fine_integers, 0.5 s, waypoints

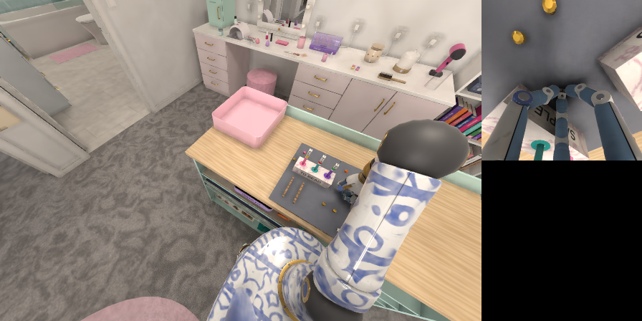R 492 -50 27, 0 -1 -100, 95 31 0, 11, tips 0 -13 147, 13 8 146, -11 6 146. Base. Camera 0 190 716, 47 31 -83, 55 -83 0
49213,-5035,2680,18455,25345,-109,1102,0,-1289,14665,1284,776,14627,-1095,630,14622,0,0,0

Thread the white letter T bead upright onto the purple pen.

49543,-3652,9232,16541,26614,-77,0,0,-873,14498,651,362,14224,-439,264,14331,3,-6,-2
